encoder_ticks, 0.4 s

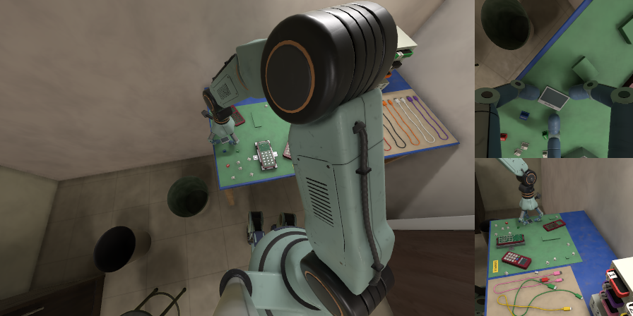R joints -34 32 100 -9 40 103, 396 286 4, 0 0 -100, 47 -88 0, 45, tips 0 -30 133, 27 15 133, -27 16 133. Torso joints 217. Base. Camera 35 213 619, 41 2 -91, 5 -100 0
1659,2412,3191,1945,2501,3218,45,0,-30,133,27,15,133,-27,16,133,217,0,0,2048

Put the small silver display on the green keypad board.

1659,2415,3193,1944,2496,3219,45,0,-30,133,27,15,133,-26,16,133,217,0,0,2048
